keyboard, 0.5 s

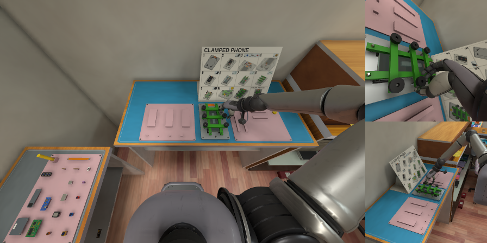R 225 543 370, 0 100 0, -69 0 72, 30, tips 12 17 105, 20 60 105, 5 60 105, -9 35 50. Base. Head 0 59. Camera 602, 0 86 52, 100 0 0

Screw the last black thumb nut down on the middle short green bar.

> f1 w1 q53 x1 thumb 0 1 0 ring 0 -1 5
